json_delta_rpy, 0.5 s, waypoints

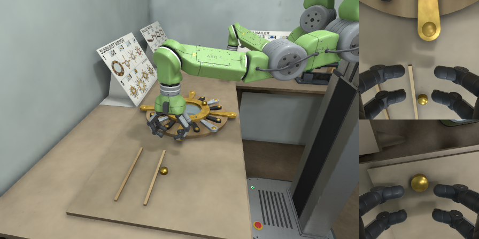R 362 -420 844, 7 0 -100, 13 99 1, 34, tips 18 -25 131, 18 26 131, -18 25 130, -18 -25 130. L 553 296 886, 1 7 -100, -100 10 0, 35, tips 18 26 131, 18 -25 131, -18 -25 131, -18 25 131. Base. Camera 420 865 1304, 15 -84 -52, -98 -17 0

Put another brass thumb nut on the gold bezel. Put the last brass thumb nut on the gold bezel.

{"right": {"position": {"x": 0.4, "y": 0.3, "z": 0.0}, "rotation": {"roll": -0.3, "pitch": 0.0, "yaw": -0.2}, "grip": 0.28, "thumb": {"thumb_x": 0.0, "thumb_y": -0.8, "thumb_z": 0.3}, "index": {"index_x": 0.0, "index_y": 0.1, "index_z": 0.0}, "middle": {"middle_x": 0.0, "middle_y": -0.2, "middle_z": 0.2}, "ring": {"ring_x": 0.0, "ring_y": 0.3, "ring_z": 0.2}}, "left": {"position": {"x": -12.0, "y": 62.4, "z": -5.0}, "rotation": {"roll": -0.1, "pitch": 0.3, "yaw": 59.2}, "grip": 0.27, "thumb": {"thumb_x": 0.3, "thumb_y": 0.5, "thumb_z": 0.0}, "index": {"index_x": 0.0, "index_y": -0.3, "index_z": 0.0}, "middle": {"middle_x": 0.0, "middle_y": -0.2, "middle_z": 0.1}, "ring": {"ring_x": 0.0, "ring_y": 0.2, "ring_z": 0.1}}, "base": {"forward": -0.2, "left": -0.1, "turn_left": 0.0}}
